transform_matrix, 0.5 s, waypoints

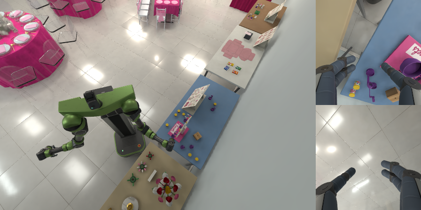R 51 -767 129, 0 -9 -100, 100 5 -1, 59, tips 0 -39 145, 12 37 146, -12 38 147. L 366 544 138, 7 11 -99, -87 50 0, 58, tips 0 38 145, 12 -37 146, -12 -37 146. Base. Camera 582 280 1746, -43 15 -89, 29 96 2
right matrix: -0.055 0.998 -0.004 0.051 0.995 0.055 -0.086 -0.767 -0.086 -0.008 -0.996 0.129; gripper: 0.059; thumb: 0.000 -0.039 0.145; index: 0.012 0.037 0.146; middle: -0.012 0.038 0.147
left matrix: -0.495 -0.866 0.067 0.366 -0.859 0.500 0.111 0.544 -0.130 -0.002 -0.992 0.138; gripper: 0.058; thumb: 0.000 0.038 0.145; index: 0.012 -0.037 0.146; middle: -0.012 -0.037 0.146
base: 0.000 0.000 0.000

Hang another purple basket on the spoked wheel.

right matrix: -0.055 0.998 -0.002 0.051 0.995 0.055 -0.087 -0.767 -0.087 -0.007 -0.996 0.129; gripper: 0.060; index: 0.012 0.038 0.147
left matrix: -0.799 -0.597 0.069 0.413 -0.595 0.802 0.053 0.680 -0.087 0.001 -0.996 0.120; gripper: 0.059; thumb: 0.000 0.038 0.146
